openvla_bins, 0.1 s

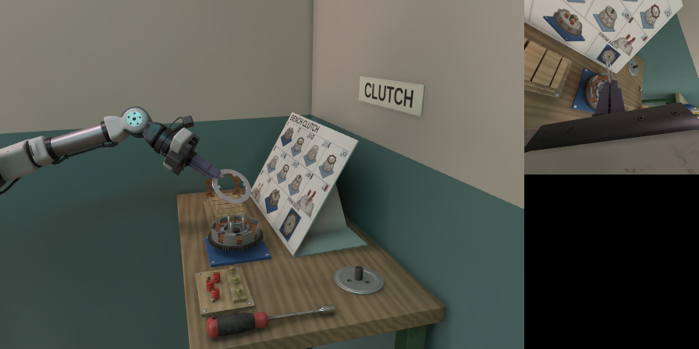R -117 -1 953, 83 56 2, 41 -58 -71, 1. Base. Camera 464, -2 -95 -31

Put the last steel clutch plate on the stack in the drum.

128 139 121 109 121 111 0 128 128 128
